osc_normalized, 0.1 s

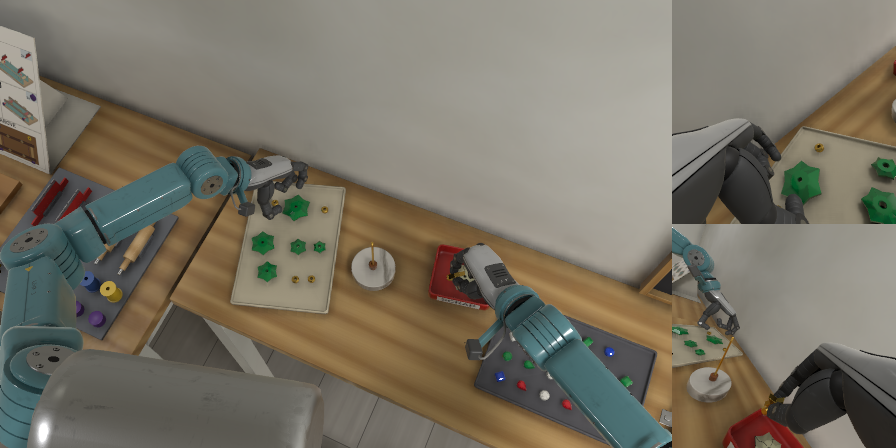R 490 -93 1022, 11 41 -91, 75 56 34, 0, tips 16 38 124, 17 55 125, 6 45 63. L 537 256 928, -4 -29 -96, -98 20 -2, 30, tips 16 -16 107, 16 -78 108, 7 -44 74. Base. Camera 68 -161 2038, 37 25 -89, 45 -89 -7

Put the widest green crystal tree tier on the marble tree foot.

[0.000, 0.000, 0.000, 0.000, 0.000, 0.000, 0.99, 0.000, 0.000, 0.000, 0.000, 0.000, 0.000, 0.000, 0.000, 0.000, -0.002, -0.014, -0.018, 0.000, 0.000, 0.000, 0.37, 0.000, 0.000, 0.000, 0.000, 0.000, 0.000, 0.000, 0.000, 0.000, 0.000, 0.000, 0.000]
